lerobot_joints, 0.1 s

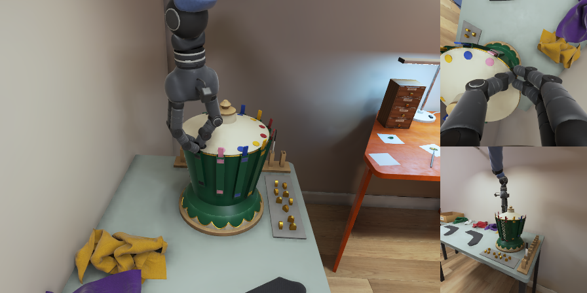R joints 121 -4 -121 87 -63 33 119, 760 173 282, -1 -6 -100, 51 86 -6, 0, tips 0 -8 176, 15 9 178, -15 7 177. Torso joints 719. Base. Camera 371 604 619, 51 -69 -52, -79 -61 3
{"j1.pos": 120.8, "j2.pos": -3.5, "j3.pos": -121.0, "j4.pos": 86.6, "j5.pos": -63.1, "j6.pos": 32.8, "j7.pos": 119.1, "grip.pos": 0, "thumb_x.pos": 0.0, "thumb_y.pos": -8.0, "thumb_z.pos": 176.0, "index_x.pos": 15.2, "index_y.pos": 9.1, "index_z.pos": 178.1, "middle_x.pos": -15.2, "middle_y.pos": 7.2, "middle_z.pos": 176.5, "t1.pos": 719.1, "forward.pos": 0.0, "left.pos": 0.0, "turn_left.pos": 0.0}

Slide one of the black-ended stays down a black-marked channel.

{"j1.pos": 122.1, "j2.pos": -3.8, "j3.pos": -121.1, "j4.pos": 86.5, "j5.pos": -62.9, "j6.pos": 34.2, "j7.pos": 118.3, "grip.pos": 2, "thumb_x.pos": 0.0, "thumb_y.pos": -14.6, "thumb_z.pos": 176.1, "index_x.pos": 15.2, "index_y.pos": 14.6, "index_z.pos": 178.1, "middle_x.pos": -15.2, "middle_y.pos": 13.2, "middle_z.pos": 177.0, "t1.pos": 718.6, "forward.pos": 0.0, "left.pos": 0.1, "turn_left.pos": 0.0}
